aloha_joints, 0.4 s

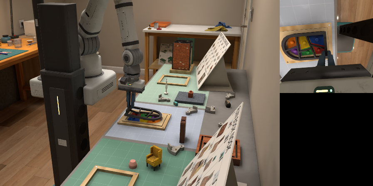R joints 115 27 139 -4 17 65, -81 -296 54, 0 6 -100, -8 100 6, 7. Torso joints 499. Base. Camera -1211 -774 580, 87 33 -36, 36 -93 0
[2.002, 0.475, 2.432, -0.070, 0.291, 1.129, 0.07, 0.499, 0.000, 0.000, 0.000]

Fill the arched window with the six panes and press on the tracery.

[1.986, 0.502, 2.401, -0.113, 0.331, 1.188, 0.00, 0.499, 0.000, 0.000, 0.000]
